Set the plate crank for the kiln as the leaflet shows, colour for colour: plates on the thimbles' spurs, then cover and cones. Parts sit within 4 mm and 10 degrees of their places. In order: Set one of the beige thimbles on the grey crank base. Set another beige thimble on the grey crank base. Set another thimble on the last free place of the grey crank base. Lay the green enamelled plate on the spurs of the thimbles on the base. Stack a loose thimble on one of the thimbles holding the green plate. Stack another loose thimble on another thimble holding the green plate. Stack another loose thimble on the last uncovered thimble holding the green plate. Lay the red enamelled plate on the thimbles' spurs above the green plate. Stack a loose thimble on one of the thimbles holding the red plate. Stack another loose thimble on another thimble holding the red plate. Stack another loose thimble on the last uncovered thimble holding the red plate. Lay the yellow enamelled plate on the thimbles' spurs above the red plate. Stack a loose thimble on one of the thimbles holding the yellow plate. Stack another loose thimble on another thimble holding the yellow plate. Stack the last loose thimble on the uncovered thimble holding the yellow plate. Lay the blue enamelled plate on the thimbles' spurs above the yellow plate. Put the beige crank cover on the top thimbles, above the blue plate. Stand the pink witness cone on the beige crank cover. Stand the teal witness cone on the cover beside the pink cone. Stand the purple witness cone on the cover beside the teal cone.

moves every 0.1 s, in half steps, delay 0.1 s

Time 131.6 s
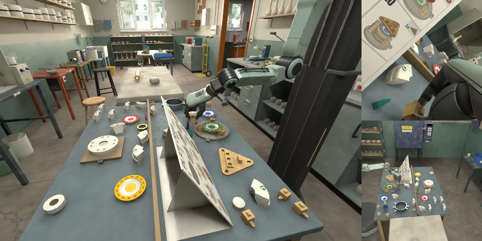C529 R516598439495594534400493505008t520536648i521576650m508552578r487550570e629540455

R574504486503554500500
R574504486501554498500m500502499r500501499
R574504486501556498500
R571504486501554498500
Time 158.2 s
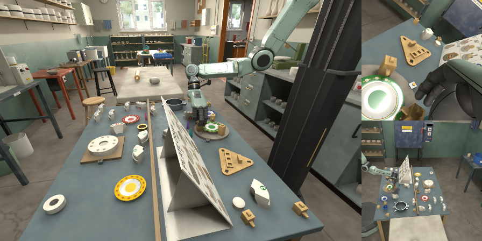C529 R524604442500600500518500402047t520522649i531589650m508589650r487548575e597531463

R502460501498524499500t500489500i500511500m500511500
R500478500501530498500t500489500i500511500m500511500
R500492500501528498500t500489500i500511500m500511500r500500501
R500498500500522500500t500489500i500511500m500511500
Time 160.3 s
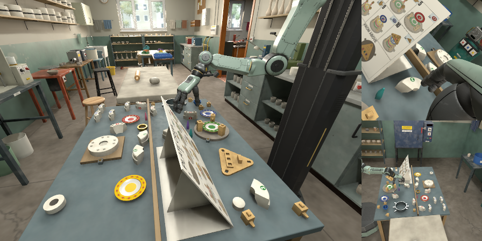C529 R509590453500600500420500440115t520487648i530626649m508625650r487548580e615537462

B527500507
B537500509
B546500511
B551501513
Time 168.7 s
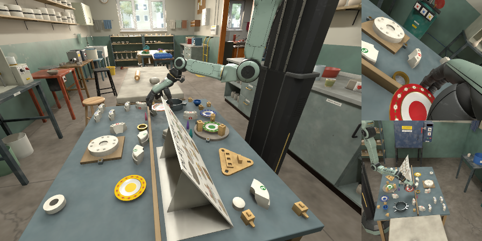C529 R472596470498600501402498480104t519494649i531618650m508617649r487552567e579540442

R619492476496452499500
R620494472496456499500
R618500468497462497500
R615504462498466496500
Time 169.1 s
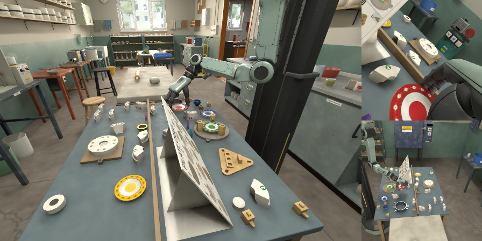C529 R499594464496600498415496447104t519494649i531618650m508617649r487552567e592539433

R613508458498472496500
R613510455501476496500
R610512453501480496500
R599514454501486496500
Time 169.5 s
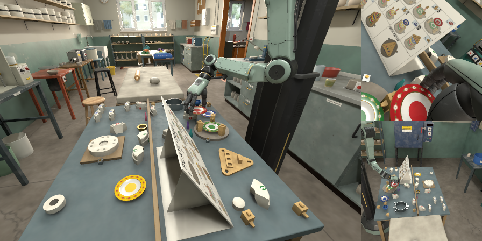C529 R524595455497600498429496429104t519494649i531618650m508617649r487552567e602535419

R577514464501492496500
R551510475501494496500
R522506490
hold
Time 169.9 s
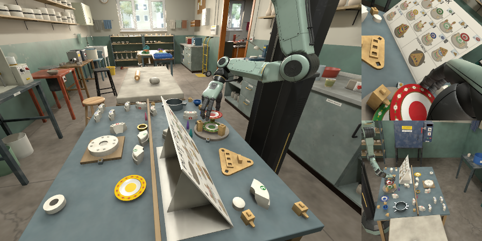C529 R541597446498600499435498424104t519494649i531618650m508617649r487552567e607529404

R500502500
hold
hold
hold
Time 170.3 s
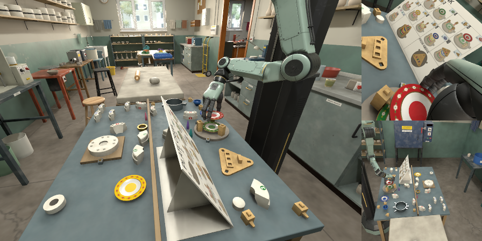C529 R541597446499600499436498424104t519494649i531618650m508617649r487552567e608529404

hold
hold
hold
R502498501
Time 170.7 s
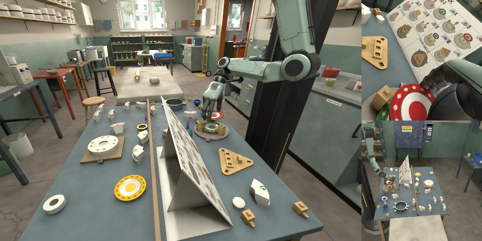C529 R542597446499600499436499424104t519494649i531618650m508617649r487552567e608529404

R502500501
R502500501t501521503i498489502m501488501
hold
hold
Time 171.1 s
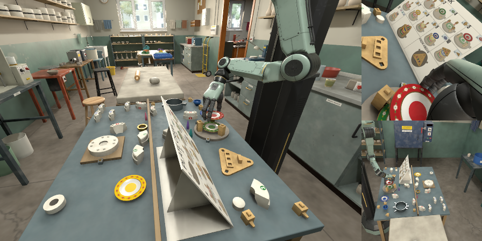C529 R542597446499600499435498424104t519494649i530618650m508617650r487552567e607529404

R499522502505500504500
R496542502508500507500
R498540499
R500530500
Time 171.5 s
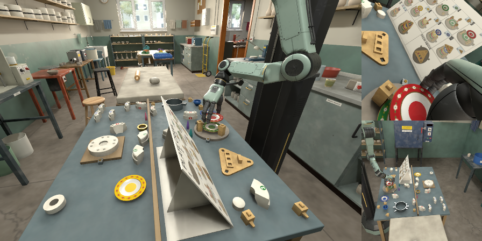C529 R541602447497600501435499424104t519494649i530617651m508617650r487552567e608529404

R499524502
R500522500
hold
R500502500
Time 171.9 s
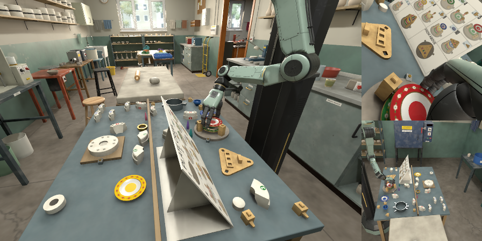C529 R541609446497600502436499424104t519494649i530617651m508617650r487552567e607529405

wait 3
Rt500511502i500495501m500494500
Rt501500500i500499500m500499500
Rt500499500i500501500m500501500
hold
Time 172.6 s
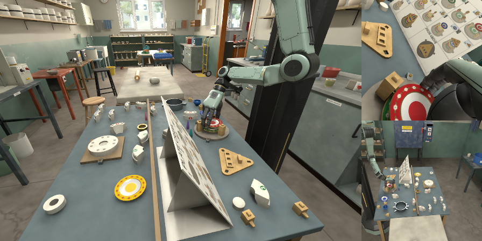C529 R541609446497600502435499424106t520492649i530618650m508617650r487552567e607529405

Rt499501500i500501500m500501500
Rt499500500i500501500m500501500
Rt500497499i500504500m500505500r500500501
R500498500t500496499i500505499m500508500r500498505
R500486500m500506500r500496508
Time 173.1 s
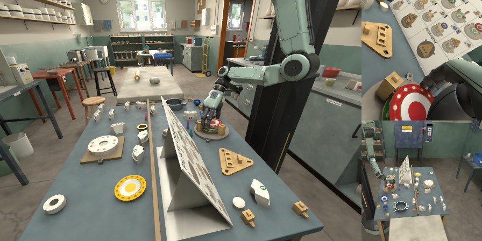C529 R541609446497600502435499424111t519490648i530621650m508620650r487552567e607529405

R500468500r500497508
R500452500i500501500r500499507
R500442500
R500450500r500500503
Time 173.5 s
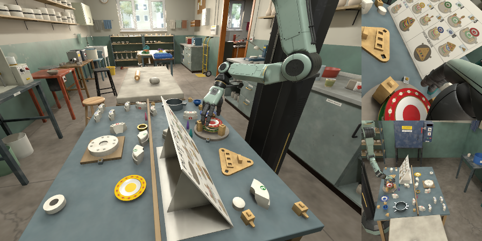C529 R541602447496600502435499424115t519487648i531625649m508626650r487548576e608529403

R500464500
R500482500
hold
hold
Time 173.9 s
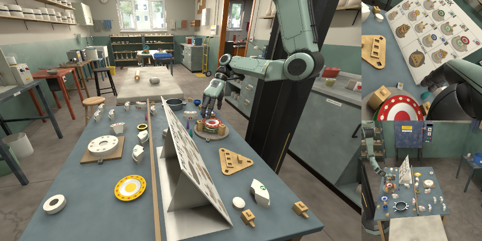C529 R541594446496600502435499424115t519487647i530624650m508626650r487548579e609528402

hold
Ri498501500m500492500
Ri495501499m498464493
Ri491501499m498436469
Ri492501499m500441448
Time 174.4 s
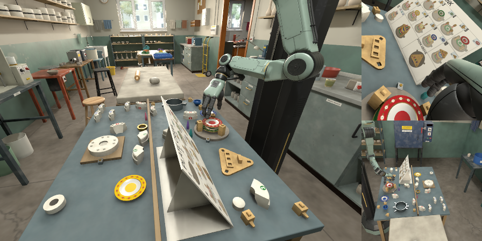C529 R541594446497600502435499424106t519487647i527625649m506600647r487548579e609528403

Rm505467453
Ri498499500m502491475
Rm500498490
Rm500499494
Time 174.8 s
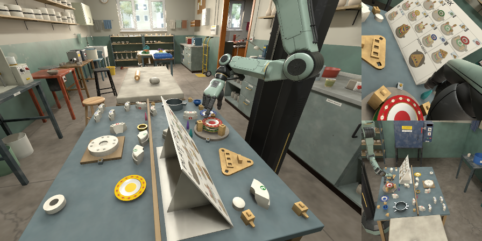C529 R541594446496600502435499424082t519487648i520624649m508553595r487548579e609528403

R500498503500502500500t500501500i499498500
R501496514500512500500t500505501i499496501
R500492527500524500500t500508501i499494500
R500486543500538500500t500510501i500494500
